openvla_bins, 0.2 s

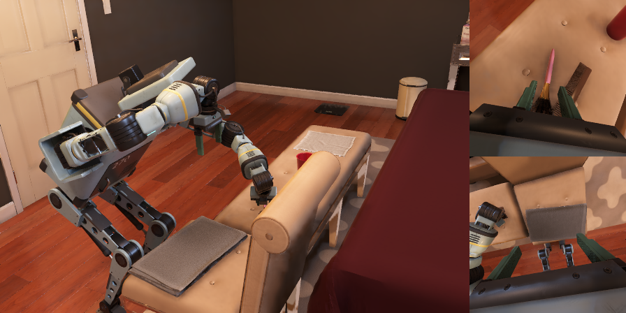R -87 -40 1557, 4 91 42, -47 39 -79, 110. L 132 207 1983, 9 51 86, 99 1 -11, 42. Camera 1546, -4 -91 -42

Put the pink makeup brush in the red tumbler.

128 128 128 128 128 128 255 128 143 135 128 128 128 98
